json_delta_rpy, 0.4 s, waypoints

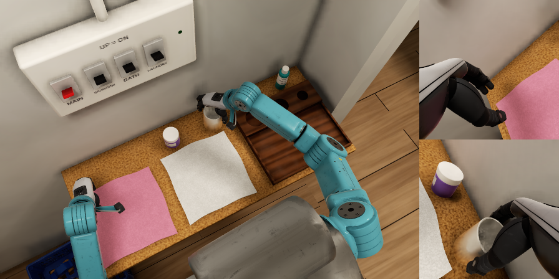R 599 -186 74, 0 0 -100, 87 50 0, 81, tips 15 -1 125, 21 95 126, 4 95 125. L 476 267 164, 0 0 -100, -100 0 0, 46, tips 15 -16 125, 21 -78 125, 4 -77 125. Base. Camera 86 98 1214, 35 -19 -92, -46 -89 0

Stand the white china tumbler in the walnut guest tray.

{"right": {"position": {"x": -0.2, "y": -0.3, "z": 0.1}, "grip": 0.75, "thumb": {"thumb_x": 0.0, "thumb_y": 4.0, "thumb_z": 0.0}, "index": {"index_x": 0.0, "index_y": -4.0, "index_z": 0.0}, "middle": {"middle_x": 0.0, "middle_y": -5.0, "middle_z": 0.0}}, "left": {"position": {"x": -0.1, "y": 0.0, "z": 0.0}, "thumb": {"thumb_x": 0.2, "thumb_y": 0.5, "thumb_z": 0.2}, "index": {"index_x": -0.1, "index_y": 0.2, "index_z": 0.5}, "middle": {"middle_x": 0.0, "middle_y": -0.2, "middle_z": 0.6}}, "base": {"forward": -0.1, "left": -0.1, "turn_left": 0.0}}
